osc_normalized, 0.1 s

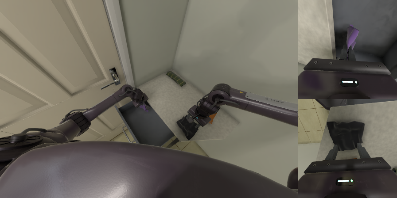R 383 -230 877, 0 0 -100, 71 71 0, 62. L 522 122 776, 29 -7 -95, -68 69 -26, 3. Base. Head 9 57. Camera 124 10 1487, 53 8 -84, 15 -99 0

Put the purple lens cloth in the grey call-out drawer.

[0.000, 0.000, 0.000, 0.000, 0.000, 0.000, -0.13, -0.002, -0.002, -0.039, 0.000, 0.000, 0.000, 0.98, 0.000, 0.000, 0.000, 0.000, 0.000]
